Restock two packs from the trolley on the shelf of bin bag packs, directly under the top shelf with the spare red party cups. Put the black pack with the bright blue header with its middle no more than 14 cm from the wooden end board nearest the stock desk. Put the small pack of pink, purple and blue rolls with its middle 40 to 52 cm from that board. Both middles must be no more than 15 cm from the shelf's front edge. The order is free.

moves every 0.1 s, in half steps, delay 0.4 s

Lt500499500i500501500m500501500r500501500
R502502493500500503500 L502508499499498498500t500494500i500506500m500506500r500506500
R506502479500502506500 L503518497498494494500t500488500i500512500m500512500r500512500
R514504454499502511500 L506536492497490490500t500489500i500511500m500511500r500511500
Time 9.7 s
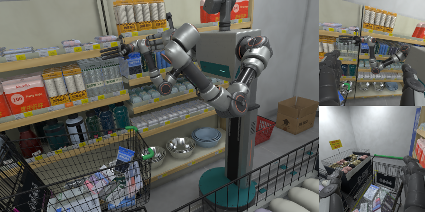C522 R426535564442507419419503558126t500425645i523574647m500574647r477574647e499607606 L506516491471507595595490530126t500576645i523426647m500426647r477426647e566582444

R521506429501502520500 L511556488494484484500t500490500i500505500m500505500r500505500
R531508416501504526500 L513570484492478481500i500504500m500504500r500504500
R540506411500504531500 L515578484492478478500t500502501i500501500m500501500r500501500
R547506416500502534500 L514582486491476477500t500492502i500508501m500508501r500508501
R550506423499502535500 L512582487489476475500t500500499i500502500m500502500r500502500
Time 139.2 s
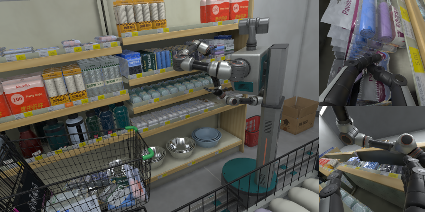C522 R590617651437423493557448564126t500425645i523574647m500574647r477574647e711668664 L602572722532530590514592464000t500499639i523510641m500485652r477507643e531565607

hold
Lm500530486r500506496
Lt500496497i500494501m500520490r500497499
Lt500514504i500483504m500499496r500480503
Lt500526506i500472505m500491495r500476503
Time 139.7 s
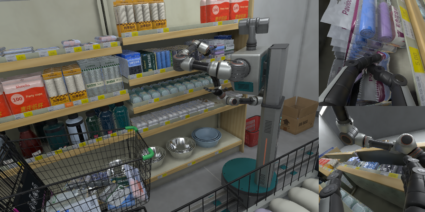C522 R590617651437423493557448564126t500425645i523574647m500574647r477574647e711668665 L602572722532530590514592464000t500499639i523510641m500485652r477507643e531565607

Lt500527506i500475503m500488496r500474502
Lt500525504i500475501m500489497
Li500486500m500494499
Lt500510500i500494500m500498500r500496500
Lt500505500i500500501r500499500
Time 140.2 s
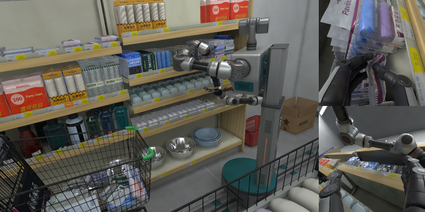C522 R590617651437423493557448564126t500425645i523574647m500574647r477574647e711668665 L602572722532530590514592464022t500519644i523486646m500479647r477484646e531565607

Lt500502500
Lt500500499
Lt500499500
Lt500498500
Lt500498500
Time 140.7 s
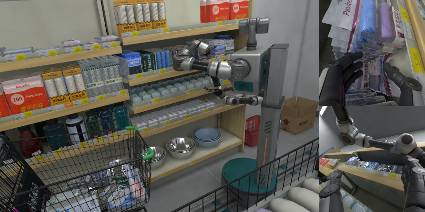C522 R590617651437423493557448564126t500425645i523574647m500574647r477574647e711668664 L602571722532531590514592464042t500533645i523474647m500473646r477474646e531565607

Lt500497500
Lt500497500
Lt500497500
Lt500497500
Lt500497500
L500498500
L502496496
L504494492
L504492489
L505490485
L507490481
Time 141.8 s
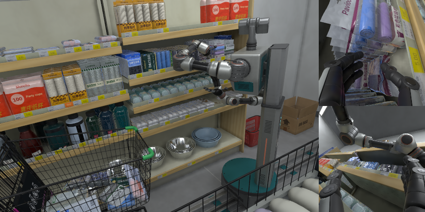C522 R590617651437423493557448564126t500425645i523574647m500574647r477574647e711668664 L602571722532530590514592464036t500527645i523474647m500473646r477474646e530565607

L509490474t500501500
L513490468
L517490465
L519490460
L518488453
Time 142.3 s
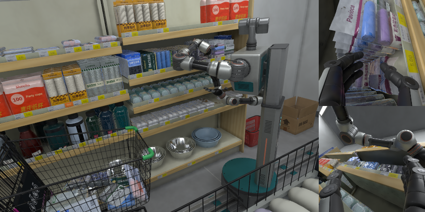C522 R590617651437423493557448564126t500425645i523574647m500574647r477574647e711668665 L604569717532530590514592464036t500527645i523474647m500473646r477474646e529563604

L520484446
L524482435
L527478427
L529476420
L528476419
